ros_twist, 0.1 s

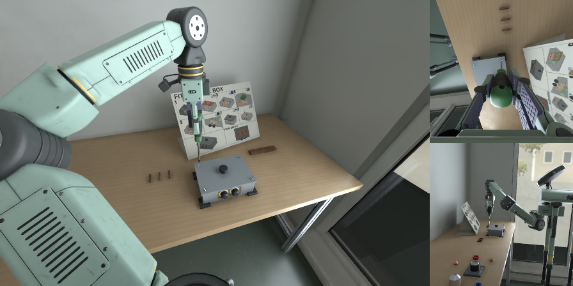R 656 -76 244, 0 0 -100, 99 -15 0, 30. Base. Head -16 37. Camera 240 -23 491, 77 -21 -61, -27 -96 0

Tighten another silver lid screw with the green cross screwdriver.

twist: {linear: {x: 0.005, y: 0.015, z: -0.022}, angular: {x: 0.00, y: 0.00, z: 0.00}}
gripper: {position: 0.000}
cmd_vel: {linear: {x: 0.000, y: 0.000}, angular: {z: 0.00}}
head: {pan: 0.00, tilt: 0.00}
